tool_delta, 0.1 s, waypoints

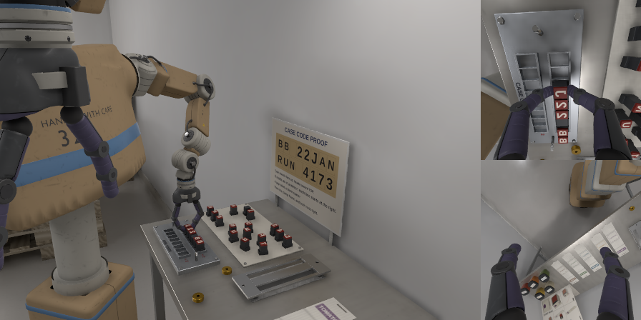R -164 150 304, 0 100 0, 28 0 96, 126, tips 0 -74 146, 0 74 147. L -175 587 1100, 0 100 1, 89 0 45, 16, tips 0 16 145, 0 -17 146. Base. Camera 630, 0 30 95, 100 0 0

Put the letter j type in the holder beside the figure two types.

R500500500500500500500i500500500 L500500500500499500505t500504500i500497500 B500500500
